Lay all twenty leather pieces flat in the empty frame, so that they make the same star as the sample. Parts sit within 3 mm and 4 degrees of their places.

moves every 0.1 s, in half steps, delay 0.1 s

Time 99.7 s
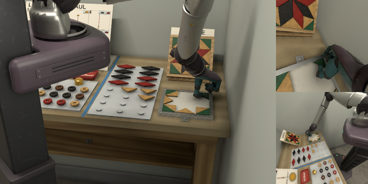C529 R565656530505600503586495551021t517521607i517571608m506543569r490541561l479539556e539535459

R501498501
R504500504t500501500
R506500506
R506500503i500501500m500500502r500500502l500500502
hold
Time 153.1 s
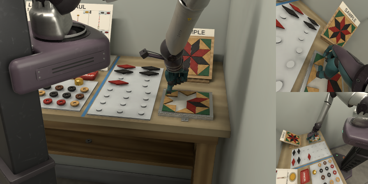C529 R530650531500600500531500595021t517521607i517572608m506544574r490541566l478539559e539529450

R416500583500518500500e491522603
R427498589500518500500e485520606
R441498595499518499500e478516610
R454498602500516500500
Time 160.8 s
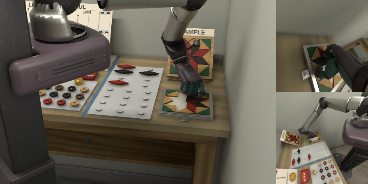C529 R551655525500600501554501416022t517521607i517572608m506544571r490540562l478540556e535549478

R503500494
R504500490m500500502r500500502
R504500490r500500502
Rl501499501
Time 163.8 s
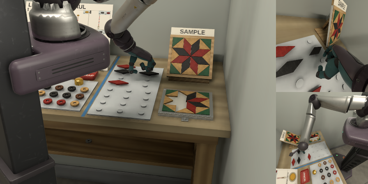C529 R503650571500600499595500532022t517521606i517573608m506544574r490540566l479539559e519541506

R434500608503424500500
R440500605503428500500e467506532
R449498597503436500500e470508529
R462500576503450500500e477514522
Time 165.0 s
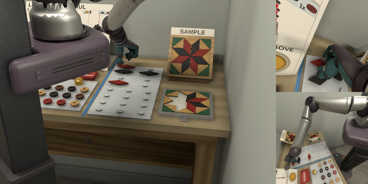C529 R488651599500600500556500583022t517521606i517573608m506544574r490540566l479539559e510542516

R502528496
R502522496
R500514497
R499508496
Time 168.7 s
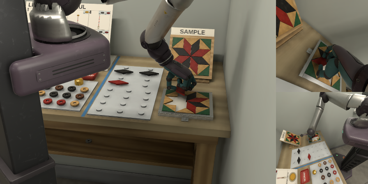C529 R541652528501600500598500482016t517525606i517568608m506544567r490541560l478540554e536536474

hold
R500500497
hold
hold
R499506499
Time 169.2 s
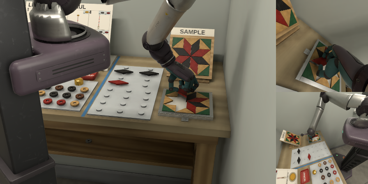C529 R542652527501600500598499479016t517525606i517568608m506544567r490541560l478540554e536537473

R499514501500502503500
R499518501
R499516501
R499510499
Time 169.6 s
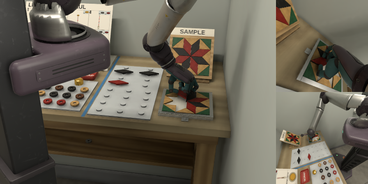C529 R542654527500600500598500479016t517525606i517568608m506544567r490541560l478540554e536538474

Rt500501500i500497499
R499502499i500499500
Rt500499500i500501500
Rt500496500i500504500
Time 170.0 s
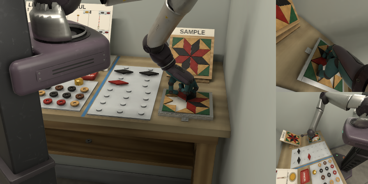C529 R542656527500600500598500478016t517524607i517568608m506544567r490541560l478540554e536539474

hold
Rt500498500m500500502r500500501l500500501
hold
R503498497
R507498496r500500501
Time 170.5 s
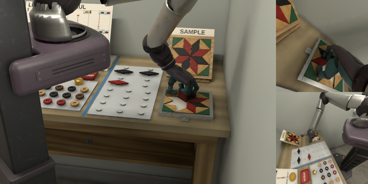C529 R542656527500600500598500478022t517521607i517572608m506544569r490541561l478540555e536540474

hold
Rm500500502r500500502l500500502
R496500498m500500504r500500502
R492500500r500500502
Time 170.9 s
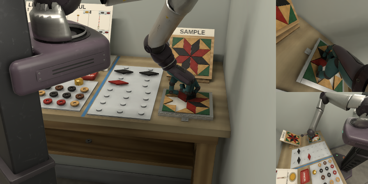C529 R543656527500600500598500478021t517521607i517572608m506544570r490541562l478540556e536539474

R486500500i499500500m500500503r500500502l500500501
R484498501
Rr500500502l501500501
hold
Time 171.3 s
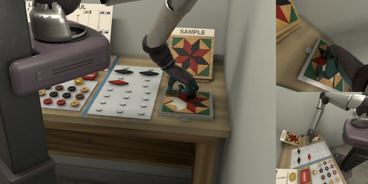C529 R541656527500600500598500479021t517521607i517572608m506544574r490541565l478540557e536539474

hold
Rl500499501
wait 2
R499486499
R494476500500498500500t499500500
R473470509500486500500
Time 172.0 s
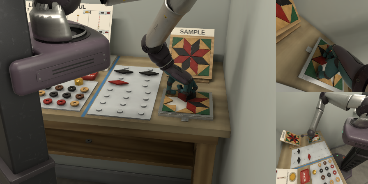C529 R541655527500600500598500479021t517521607i517572608m506544574r490541566l478539559e536539475

R446472524500472500500l501500501
R417482546501452499500e488486534
R400490563501438499500e483494546
R398496576500430500500e478496558
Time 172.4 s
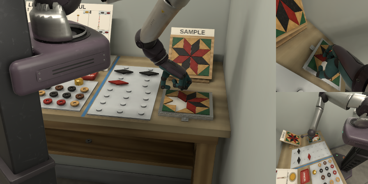C529 R534651531500600500600500492021t516521607i517572608m506544574r490541566l479539560e535535477

R406498587500428500500e475498560
R422498597500426500500e476496553
R437498605501426501500
R454498614501426501500
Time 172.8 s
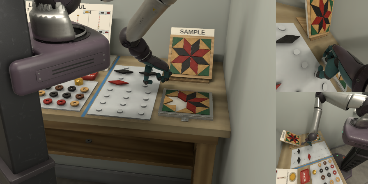C529 R518651546500600499594500534021t516521607i517572608m506544574r490541566l479539560e531535487

R471498620501428501500
R486500621500430500500
R498500616503438500500
R505500595503450500500e482504528
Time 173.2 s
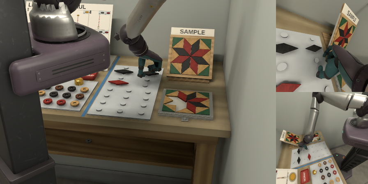C529 R511651566500600499572501570021t516521607i517572608m506544574r490541566l479539560e526533495

R509498567503466500500
R508498537503480500500
hold
hold
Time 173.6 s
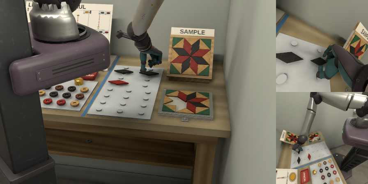C529 R512651579500600499553500585021t516521607i517572608m506544574r490541566l479539560e523533500

hold
R501498499
hold
R500506497
R502518496500502500500
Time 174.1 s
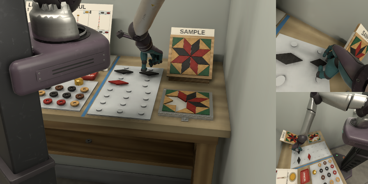C529 R512651580500600500552500585021t516521607i517572608m506544574r490541566l479539560e523533500

R502526496
R502526496
R502518496
R500512497500500500500
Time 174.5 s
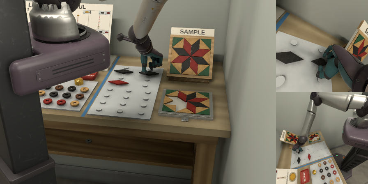C529 R513655580500600500553500585021t516521607i517572608m506544574r490541566l479539560e523537500

hold
hold
hold
Rt501505500i501495500
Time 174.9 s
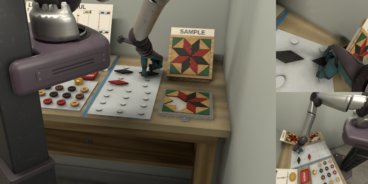C529 R513657580500600500553500585021t516521607i517572608m506544574r490541566l479539560e523538501

hold
Ri501495500
Rt500498499i500499499
Rt500501499i500497498m500500498r500500498l500500498
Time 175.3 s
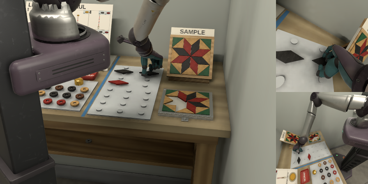C529 R513656580500600500553500585017t517524607i517568608m506544574r490541566l479539560e523538501

Rm500500497r500500497
R500496497m500500497l500500497
R500486497t500502499m500500497r500500497
R499476493t500502499m500500497r500500497l500500498
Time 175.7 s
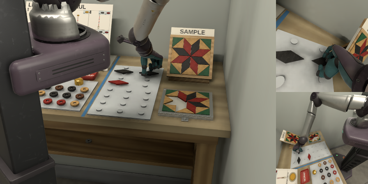C529 R513656580500600500553500585017t517524607i517568607m506544571r490541563l479539557e523538501

R496468470500504500500m500500497l500501498
R493468440500510500500r500501498e522474462
R493474407500518500500e534480443
R497486381500522500500e538490433
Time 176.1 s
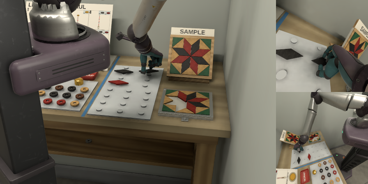C529 R512652574500600500556500583016t517524607i517568607m506544568r490541561l479540555e524534498

R506494370500526500500e541494422
R515498369499526501500e538498419
R530500372499526501500
R542498376499526501500
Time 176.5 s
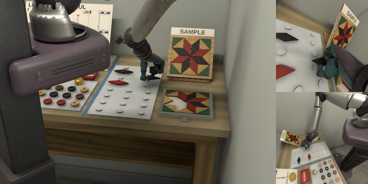C529 R513650553500600500567500574016t517524607i517568607m506544568r490542560l479540555e531533485

R559500382500528500500e527490410
R570500388500526500500e522490410
R577502398500526500500e519486410
R578504411499522501500e511488422
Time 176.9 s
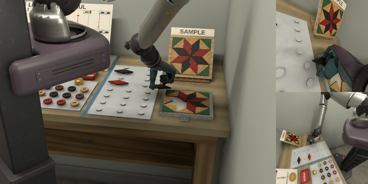C529 R524651533500600500578500563016t517524607i517568607m506544568r490542560l479540555e536531470

R566506433499518501500e507492441
R550508454499512499500
R529504475
R513502488
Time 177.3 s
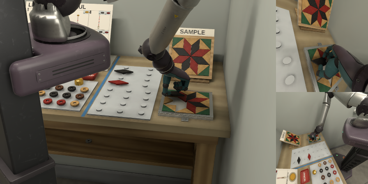C529 R534652522499600500584501555016t517524607i517568607m506544568r490542560l479540555e538529459

R503500494500502500500
hold
hold
hold
hold
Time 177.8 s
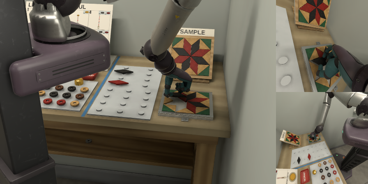C529 R536652521499600499584501554016t517524607i517568607m506544568r490542560l479540555e538529457

hold
R499498501
hold
hold
R497500500
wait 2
